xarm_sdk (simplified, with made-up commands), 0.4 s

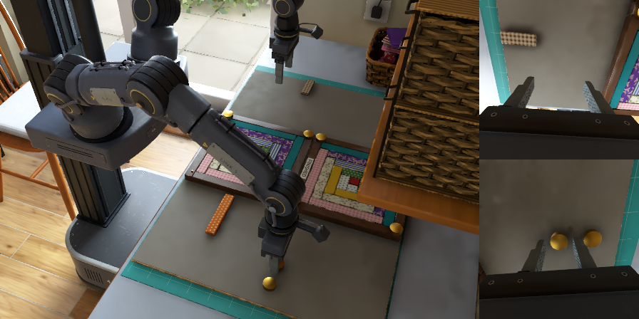R 625 -332 779, 0 0 -100, 0 -100 0, 44. L 447 241 867, 0 0 -100, 0 -100 0, 79. Camera 785 -948 1716, -27 66 -70, 93 37 -1
right.set_servo_cartesian([624.8, -332.0, 778.7, -179.8, 0.1, -0.2])
right.set_gripper_position(340)
left.set_servo_cartesian([447.3, 240.6, 867.4, -179.9, -0.1, -0.3])
left.set_gripper_position(614)

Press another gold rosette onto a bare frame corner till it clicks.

right.set_servo_cartesian([624.5, -332.6, 768.3, -179.9, 0.1, -0.3])
left.set_servo_cartesian([447.3, 240.8, 867.4, -180.0, -0.2, -0.3])
